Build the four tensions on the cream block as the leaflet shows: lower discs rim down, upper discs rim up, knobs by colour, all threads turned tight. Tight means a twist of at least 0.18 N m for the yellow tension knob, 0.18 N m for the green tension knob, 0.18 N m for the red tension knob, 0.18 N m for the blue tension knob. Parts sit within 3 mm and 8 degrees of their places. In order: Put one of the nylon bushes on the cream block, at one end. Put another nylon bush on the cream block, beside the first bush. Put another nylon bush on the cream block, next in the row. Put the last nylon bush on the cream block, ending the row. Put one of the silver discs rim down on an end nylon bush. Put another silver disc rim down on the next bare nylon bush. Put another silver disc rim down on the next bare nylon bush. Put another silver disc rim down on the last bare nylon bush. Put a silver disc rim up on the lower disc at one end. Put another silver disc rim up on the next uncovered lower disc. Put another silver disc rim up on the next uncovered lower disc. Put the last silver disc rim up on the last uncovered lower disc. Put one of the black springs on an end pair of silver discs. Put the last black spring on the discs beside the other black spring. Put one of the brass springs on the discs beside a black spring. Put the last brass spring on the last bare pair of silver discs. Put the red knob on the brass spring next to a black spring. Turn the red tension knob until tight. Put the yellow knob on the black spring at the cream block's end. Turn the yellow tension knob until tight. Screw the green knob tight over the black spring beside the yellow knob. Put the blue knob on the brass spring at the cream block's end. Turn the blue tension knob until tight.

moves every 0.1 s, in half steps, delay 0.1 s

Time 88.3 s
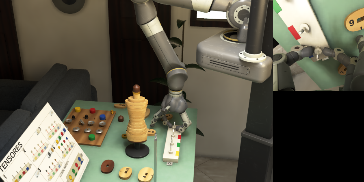C527 R541736626499600500422499562024t500475658i530602673m500522660r470608670e505575622

Ri500513490
Ri500510492r500505496
Rr500505496
R500496500i500505496r500505496
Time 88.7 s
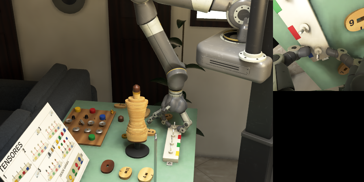C527 R541736626499600500422499562035t500469657i530620661m500528660r470617664e505575622

R500482500r500505496
R500466500r500504496
R497452503500498500500
R487444506500496500500e520434499
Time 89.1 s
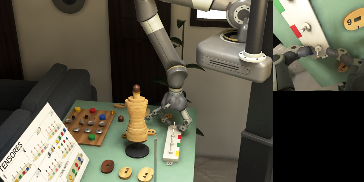C527 R541732626499600500422499562036t500469657i530625657m500528660r470622659e506571622

R462460516498488499500e519440500
R434482523498478499500r500501499e516460508
R413502530501472498500e512478519
R403512533501470498500e509494527
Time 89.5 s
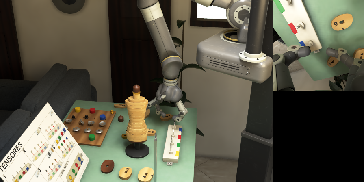C527 R533724629499600500416499554036t500469657i530625657m500528660r470624657e510559622

R400514530500468500500
R397510527500468500500
R396506518500466500500
R397502510499464502500
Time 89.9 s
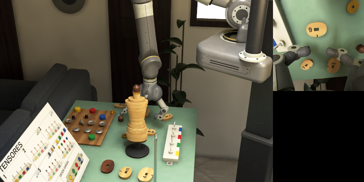C527 R511726635500600500405500532036t500469657i530625657m500528660r470625657e512558630

R399500498501464503500
R402498488502464501500
R406498479500464500500
R407498475499464502500
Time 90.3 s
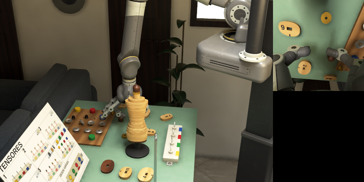C527 R488726635500600500400500504036t500469657i530625657m500528660r470625657e514562638

R410498467499464502500
R413496464499466502500
R419500465499466502500
R429506468500470500500
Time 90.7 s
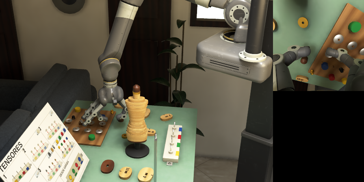C527 R468726629500600500403500477036t500469657i530625657m500528660r470625657e512569640

R447514477500478500500
R467518486501486503500
R486512493
hold
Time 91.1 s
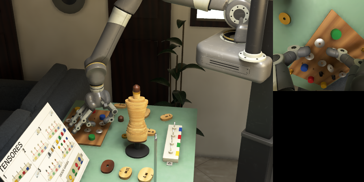C527 R456729623500600500409501459036t500469657i530625657m500528660r470625657e509578638

hold
hold
R499516504498500499500
R499532504
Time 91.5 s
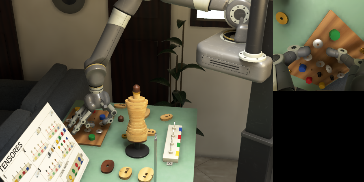C527 R456729623500600500409500459036t500469657i530625657m500528660r470625657e509578637

R501538503
R500534500
R500522500
hold
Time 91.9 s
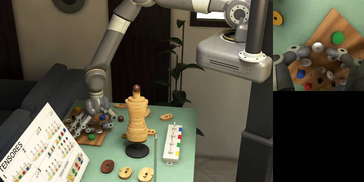C527 R456736623500600500409500459036t500469657i530625657m500528660r470625657e508585638

hold
hold
Rt500505500m500495500
hold
Rm500495500
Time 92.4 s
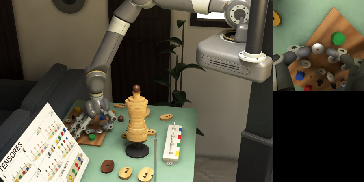C527 R455737623500600500409500459035t500469657i530625657m500528660r470625657e508586637

Rt500503500m500495500
Rt500503500m500495500
Rm500495500
Rt500503500m500495500
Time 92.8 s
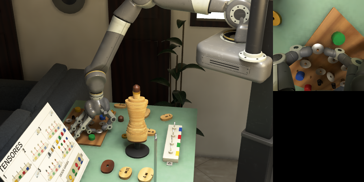C527 R455737623500600500409500459024t500474658i530625657m500521660r470625657e508586637

Rt500500499i500499501m500498499r500499501
Rt500501499i500493506m500496498r500495505
Rr500493506
Rt500504499i500493506m500495498r500493506
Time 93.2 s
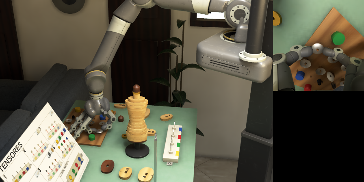C527 R455737623500600500409500459021t500474658i530624658m500519660r470624657e508586637

Ri500492506r500492506
Ri500492506r500492506
Rt500503499i500492506r500492506
Ri500493505r500493505
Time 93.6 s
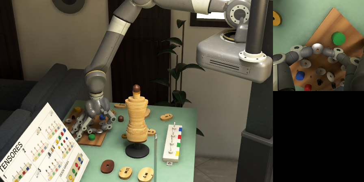C527 R455737623500600500409500459021t500475658i530614666m500519660r470615665e508586637

R500496500
R500488500
R502478501
R502468501
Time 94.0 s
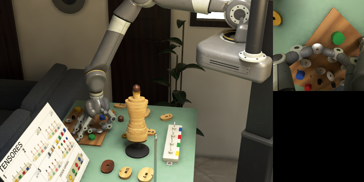C527 R455736623500600500409500459021t500475658i530608670m500519660r470608670e508585638

R514464507500496500500
R536466517500490500500
R559472530500482500500
R580478537500478500500
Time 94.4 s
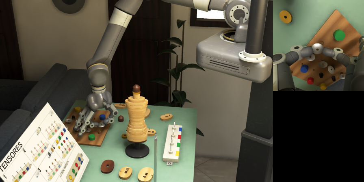C527 R459729625500600500410499456021t500475658i530607670m500519660r470608670e510576640

R591484541500474500500e531456539
R594488540499472497500e531460537
R595492536499472497500e525464524
R596494535501472498500e521466514
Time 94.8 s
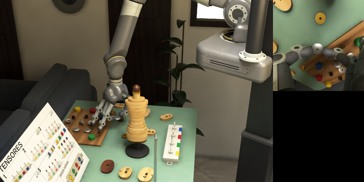C527 R479725634499600499421499439021t500475658i530607670m500519660r470608670e517565647

R597494531500470500500
R599494527500470500500
R593494519501470498500
R583494506501472498500
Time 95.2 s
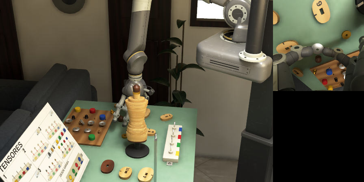C527 R500724641499600499437499422021t500475658i530607670m500519660r470608670e519557645

R577496500501476498500e460496398
R580494491501474498500e469506410
R590492481501468498500e469516404
R588492464502468501500e469524391
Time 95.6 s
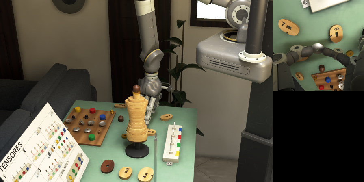C527 R518722641500600499455499411021t500475658i530607670m500519660r470608670e512556625

R578492443502472501500e476530389
R564494428503480499500
R550496414503490499500
R533498403500500500500
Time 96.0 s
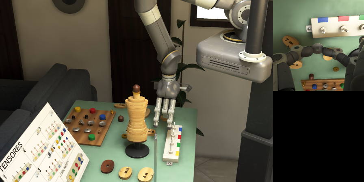C527 R536720629500600499474499403020t500475658i530607670m500519660r470608670e507561602

R517500400500512500500
R502502399501522498500
R492502399499528497500
R485504405498532499500
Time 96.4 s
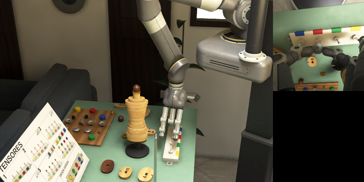C527 R540720608500600500467500406020t500475658i530607670m500519660r470608670e509561582

R482506415498534499500
R481508423498532499500
R480510431498530499500
R484514450498524499500
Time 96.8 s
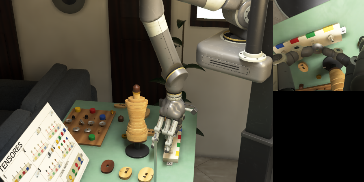C527 R536722588500600500444500417020t500475658i530607670m500519660r470608670e513558573

R490518469499516502500
R495514483499508502500
hold
hold
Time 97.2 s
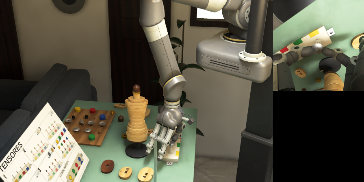C527 R534725580500600500433500426020t500475658i530607670m500519660r470608670e513560569

hold
hold
R500500500
R500504500
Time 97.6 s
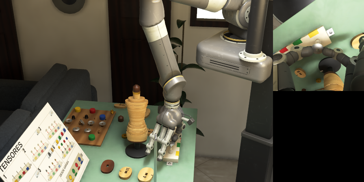C527 R534725580500600499433499425020t500475658i530607670m500519660r470608670e513560569

R500508500503500499500
R500510500
R499510497
R500510500
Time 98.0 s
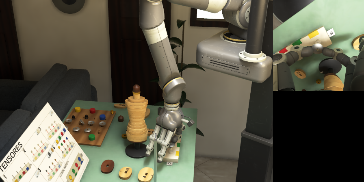C527 R534727580500600501433501426020t500475658i530607670m500519660r470608670e513561568

R500510500
R500508500
R500508500
R502510501
